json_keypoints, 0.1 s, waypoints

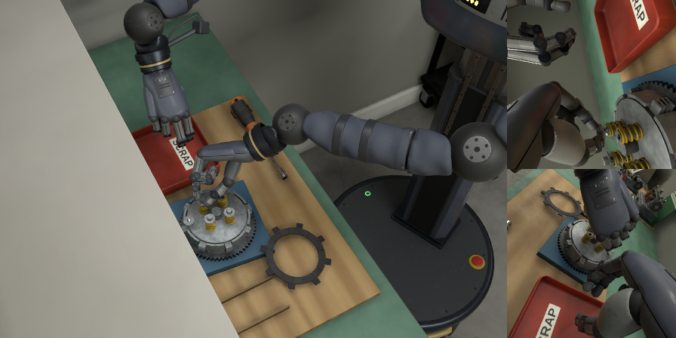R 488 -396 135, 0 0 -100, 50 87 0, 29, tips 15 25 125, 23 68 125, 6 69 126, -10 40 66, -22 39 59. L 569 -263 118, 76 10 -65, -15 99 -2, 0, tips 15 -37 124, 16 -60 125, 7 -44 67, -10 -41 60, -22 -40 54. Base. Camera 999 203 1117, -44 -36 -82, -63 78 0
{"right": {"points": [487.7, -396.6, 255.3, 475.4, -417.4, 135.3, 499.7, -375.4, 135.3], "thumb": [15.1, 25.1, 124.6], "index": [23.2, 68.3, 125.1], "middle": [6.4, 69.0, 125.6], "ring": [-9.8, 40.1, 66.0], "little": [-21.6, 39.2, 59.4]}, "left": {"points": [477.9, -275.4, 195.2, 567.2, -253.3, 117.5, 570.2, -273.3, 117.9], "thumb": [15.3, -36.8, 124.0], "index": [15.8, -59.7, 124.7], "middle": [6.8, -44.4, 67.5], "ring": [-9.9, -41.4, 59.9], "little": [-21.7, -40.1, 54.5]}, "base": [0.0, 0.0, 0.000]}

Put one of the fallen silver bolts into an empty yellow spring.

{"right": {"points": [487.6, -396.3, 255.1, 475.7, -417.6, 135.1, 500.1, -375.3, 135.1], "thumb": [15.0, 25.2, 124.6], "index": [23.2, 67.5, 125.8], "middle": [6.4, 69.3, 125.7], "ring": [-9.8, 40.0, 65.9], "little": [-21.4, 39.3, 59.4]}, "left": {"points": [477.8, -275.4, 193.4, 567.1, -253.6, 115.6, 570.1, -273.4, 116.0], "thumb": [15.3, -39.4, 122.9], "index": [16.6, -56.7, 123.9], "middle": [6.3, -44.4, 67.1], "ring": [-10.0, -41.4, 59.3], "little": [-21.4, -40.4, 53.7]}, "base": [0.2, -0.1, 0.000]}
